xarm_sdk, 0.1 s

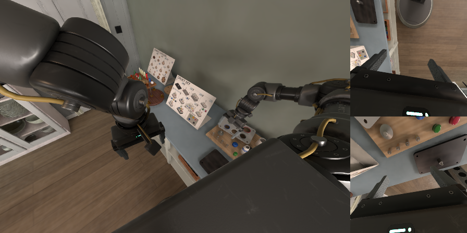R 349 -512 192, 0 32 -95, -100 -3 -1, 110. L 315 -24 461, 0 0 -100, 0 100 0, 110. Base. Camera 119 -35 815, 58 -29 -76, -45 -89 0
right.set_servo_cartesian([348.9, -511.7, 192.5, -179.3, 18.4, -88.3])
right.set_gripper_position(850)
left.set_servo_cartesian([315.4, -24.1, 461.2, 180.0, 0.0, 180.0])
left.set_gripper_position(850)
base.move(0.0, 0.0, 0.0)

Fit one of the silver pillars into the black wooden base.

right.set_servo_cartesian([363.3, -508.7, 181.8, -179.4, 16.7, -85.3])
left.set_servo_cartesian([315.7, -23.9, 461.0, 180.0, 0.0, 180.0])
